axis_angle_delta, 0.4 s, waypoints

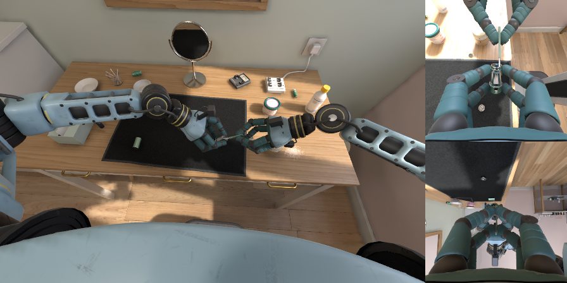R 389 -59 174, 0 84 -54, -100 0 0, 0, tips 19 -7 131, 19 6 130, -19 8 131, -19 -8 131. L 392 14 151, 0 -70 -71, -100 -1 0, 14, tips 19 15 130, 19 -15 130, -19 -17 130, -19 16 130. Base. Head 6 60. Camera 119 6 617, 49 5 -87, 10 -100 0

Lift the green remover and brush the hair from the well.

right position: 1.1 0.5 -0.3; rotation: 0.01 -0.73 0.68 23.1; thumb: 0.0 0.2 -0.1; index: 0.0 -0.3 -0.1; middle: 0.0 -0.5 -0.1; ring: 0.0 0.5 -0.1
left position: 0.0 0.0 0.0; gripper: 0.0; thumb: 0.0 -1.5 -0.6; index: 0.0 2.6 -1.3; middle: 0.0 3.1 -1.7; ring: 0.0 -3.2 -2.0
base: 0.0 0.0 0.0
